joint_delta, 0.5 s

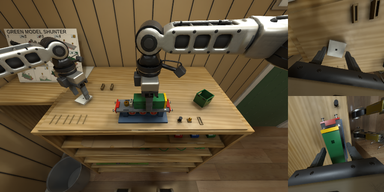R joints 101 18 -94 102 99 -88 -7, 389 -17 107, 1 -1 -100, -100 -1 -1, 66. L joints 86 55 -88 92 88 -89 14, 478 292 48, 0 0 -100, -40 -91 0, 61. Torso joints 399. Base. Head 0 45. Camera 121 0 395, 71 0 -71, 0 -100 0

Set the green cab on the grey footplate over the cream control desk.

R527505528490532467490500 B500500500
